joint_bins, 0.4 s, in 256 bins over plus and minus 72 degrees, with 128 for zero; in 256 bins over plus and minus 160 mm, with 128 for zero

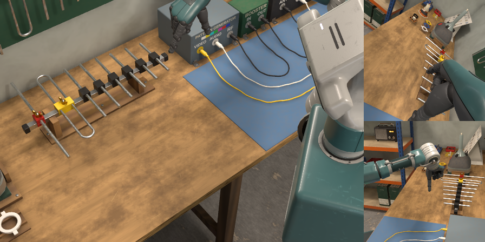R joints 106 93 -97 95 119 -76 -55, 430 -428 218, 1 0 -100, 58 82 0, 72, tips 15 -12 123, 15 106 124, 6 44 74, -10 40 66, -22 39 59. Torso joints 614. Base. Camera 145 559 1086, 19 -63 -76, -96 -30 0

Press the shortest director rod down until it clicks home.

done
